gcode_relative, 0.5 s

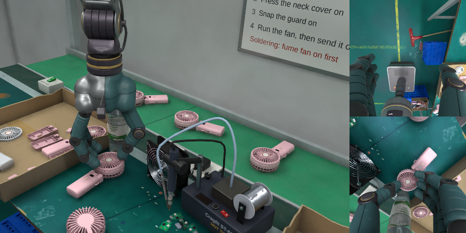R 184 -695 63, 0 2 -100, 69 72 2, 50, tips 0 -37 231, 37 32 233, 0 42 235, -37 35 234. L 743 -121 304, 0 0 -100, 0 -100 0, 202, tips 0 120 232, 37 -117 234, 0 -117 234, -37 -117 234. Camera -464 -213 607, 57 -66 -48, -75 -67 3

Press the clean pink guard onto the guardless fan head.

T1 G91 G1 X0.1 Y0.0 Z0.0 A0.0 B0.0 C0.0 S59.8
T1 M100 (thumb) 0.0 -5.1 0.8
T1 M100 (index) 0.0 2.4 0.6
T1 M100 (middle) 0.0 1.5 0.5
T1 M100 (ring) 0.0 1.7 0.1
